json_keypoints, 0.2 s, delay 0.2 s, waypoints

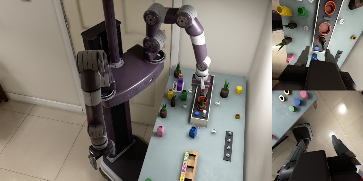R 300 -405 1053, 0 0 -100, 0 -100 0, 94. L 328 275 992, 1 0 -100, 87 50 1, 54. Base. Camera 954 -762 2210, -53 47 -71, 70 71 -5
{"right": {"points": [300.0, -404.6, 1173.1, 299.6, -347.5, 1053.1, 299.7, -461.5, 1053.1]}, "left": {"points": [326.7, 274.8, 1111.9, 360.3, 293.5, 992.3, 296.0, 256.7, 991.4]}, "base": [0.0, 0.0, 0.000]}

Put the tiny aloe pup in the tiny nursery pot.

{"right": {"points": [299.7, -405.1, 1173.0, 299.6, -348.1, 1053.0, 299.6, -462.1, 1052.9]}, "left": {"points": [312.4, 265.3, 1109.6, 345.3, 283.1, 989.7, 280.9, 246.3, 989.6]}, "base": [0.4, -0.1, 0.000]}
